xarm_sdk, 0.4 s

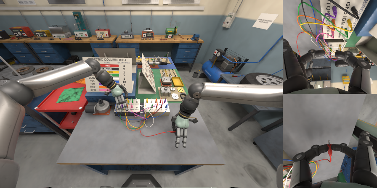R 393 -211 97, -24 16 -96, -97 -9 23, 4, tips 0 -12 128, 23 84 143, 0 10 130, -23 86 141. L 599 104 183, 5 -48 -88, 100 -5 8, 23, tips 0 21 129, 23 -102 130, 0 -19 130, -23 -98 133. Base. Head 0 44. Camera 137 -1 686, 72 0 -70, 0 -100 0
right.set_servo_cartesian([392.8, -211.3, 97.0, 166.4, 10.0, -87.3])
right.set_gripper_position(29)
right.move_thumb(0.0, -12.4, 128.1)
right.move_index(23.0, 84.1, 143.0)
right.move_middle(0.0, 9.7, 130.3)
right.move_ring(-23.0, 85.5, 141.2)
left.set_servo_cartesian([599.0, 103.8, 183.4, 174.7, 28.5, 84.9])
left.set_gripper_position(153)
left.move_thumb(0.0, 21.3, 128.7)
left.move_index(23.0, -101.9, 129.9)
left.move_middle(0.0, -19.1, 130.4)
left.move_ring(-23.0, -98.4, 132.8)
base.move(0.0, 0.0, 0.0)
head.move(-0.1, 44.0)

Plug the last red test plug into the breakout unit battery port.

right.set_servo_cartesian([413.4, -143.4, 118.6, 157.7, 20.6, -86.0])
right.set_gripper_position(0)
right.move_thumb(0.0, 3.1, 117.1)
right.move_index(23.0, 88.6, 139.6)
right.move_middle(0.0, -16.3, 109.4)
right.move_ring(-23.0, 78.3, 145.0)
left.set_servo_cartesian([540.5, 85.3, 206.3, 165.3, 36.7, 66.9])
left.set_gripper_position(154)
left.move_thumb(0.0, 21.9, 128.5)
left.move_index(23.0, -103.6, 128.2)
left.move_middle(0.0, -19.3, 130.5)
left.move_ring(-23.0, -100.5, 130.8)
base.move(0.0, 0.1, 0.0)
head.move(-0.2, 44.0)
